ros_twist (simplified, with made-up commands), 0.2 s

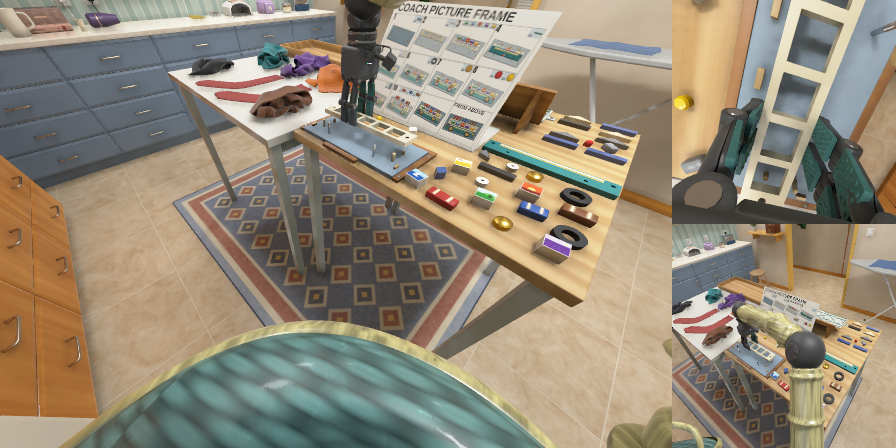R 713 218 884, 0 -1 -100, -91 41 0, 51. Base. Camera 110 31 1135, 62 25 -74, 38 -92 0

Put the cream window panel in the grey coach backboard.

twist: {linear: {x: -0.003, y: 0.004, z: -0.044}, angular: {x: 0.00, y: 0.00, z: 0.00}}
gripper: {position: 0.042}
cmd_vel: {linear: {x: 0.000, y: 0.000}, angular: {z: 0.00}}
